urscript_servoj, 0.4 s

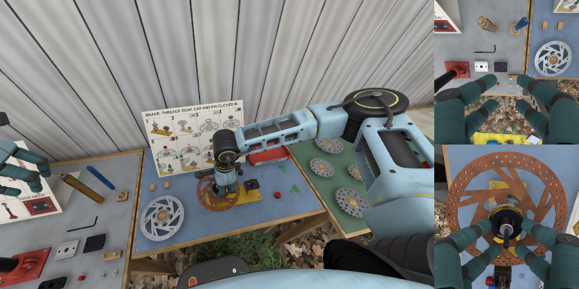R joints 94 36 -111 119 -96 72 -101, 372 -89 884, 0 0 -100, 100 7 0, 33, tips 19 -25 131, 19 25 131, -19 18 130, -19 -16 129. L joints 147 82 -126 119 -74 104 -53, 369 352 1098, 0 0 -100, 0 -100 0, 24, tips 19 20 131, 19 -20 131, -19 -20 131, -19 20 131. Torso joints 706. Base. Camera 129 -15 1403, 64 -14 -76, -21 -98 0
servoj([1.6408, 0.6212, -1.9353, 2.0701, -1.6786, 1.2568, -1.7592]) # right
rq_move(179) # right
set_thumb([0.019, -0.025, 0.131]) # right
set_index([0.019, 0.025, 0.131]) # right
set_middle([-0.019, 0.018, 0.130]) # right
set_ring([-0.019, -0.016, 0.129]) # right
servoj([2.5700, 1.4344, -2.2048, 2.0828, -1.2878, 1.8237, -0.9273]) # left
rq_move(201) # left
set_thumb([0.019, 0.020, 0.131]) # left
set_index([0.019, -0.020, 0.131]) # left
set_middle([-0.019, -0.020, 0.131]) # left
set_ring([-0.019, 0.020, 0.131]) # left
set_torso([0.706])
set_base([0.000, 0.000, 0.0000])

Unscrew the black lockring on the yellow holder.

servoj([1.6456, 0.5703, -1.9318, 1.9983, -1.6500, 1.2532, -2.7838]) # right
rq_move(215) # right
set_thumb([0.019, -0.013, 0.128]) # right
set_index([0.019, 0.007, 0.126]) # right
set_middle([-0.019, 0.008, 0.126]) # right
set_ring([-0.019, -0.006, 0.126]) # right
servoj([2.5711, 1.4359, -2.2042, 2.0838, -1.2876, 1.8253, -0.9272]) # left
set_index([0.019, -0.020, 0.132]) # left
set_middle([-0.019, -0.020, 0.132]) # left
set_base([0.000, 0.000, -0.0002])
